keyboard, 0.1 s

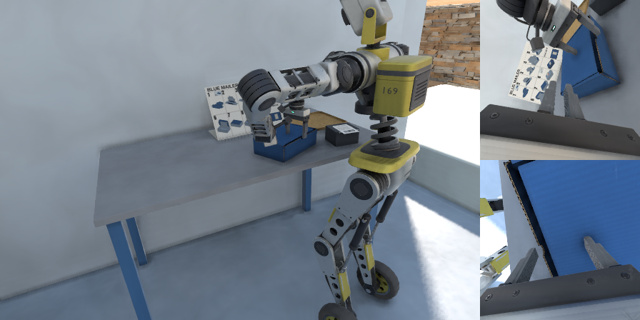R 219 484 1281, -2 100 1, -69 -2 73, 84. L 92 401 1137, 19 26 95, 18 94 -30, 16. Base. Camera 575, -3 42 91, 100 8 0

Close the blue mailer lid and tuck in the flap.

R> x1
